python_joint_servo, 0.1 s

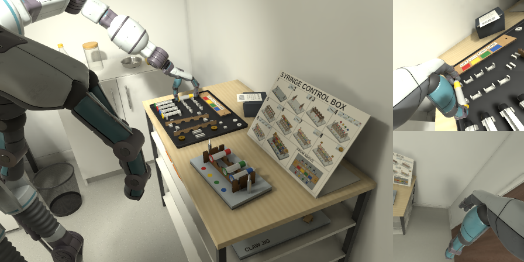R joints 76 68 -35 120 -109 96 -139, 591 -364 534, 0 0 -100, 100 0 0, 119, tips 21 -14 152, 30 130 154, 6 130 155. L joints 22 92 -57 87 43 -18 72, 459 811 33, 0 1 -100, -85 -53 0, 80, tips 21 -8 153, 34 -109 155, 9 -109 154. Torso joints 556. Base. Camera 769 -581 729, -16 82 -54, 99 15 -7
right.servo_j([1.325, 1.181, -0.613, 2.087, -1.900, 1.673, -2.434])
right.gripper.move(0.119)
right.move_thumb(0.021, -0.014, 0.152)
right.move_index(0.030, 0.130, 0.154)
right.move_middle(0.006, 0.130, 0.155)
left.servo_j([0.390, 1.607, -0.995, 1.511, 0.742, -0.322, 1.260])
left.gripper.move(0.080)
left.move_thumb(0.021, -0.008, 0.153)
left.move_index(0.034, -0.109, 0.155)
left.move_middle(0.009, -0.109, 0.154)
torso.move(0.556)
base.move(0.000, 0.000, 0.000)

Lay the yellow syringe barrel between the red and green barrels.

right.servo_j([1.325, 1.182, -0.613, 2.087, -1.900, 1.672, -2.434])
left.servo_j([0.390, 1.627, -0.992, 1.528, 0.760, -0.326, 1.252])
left.gripper.move(0.065)
left.move_thumb(0.021, -0.017, 0.153)
left.move_index(0.033, -0.104, 0.155)
left.move_middle(0.009, -0.103, 0.154)
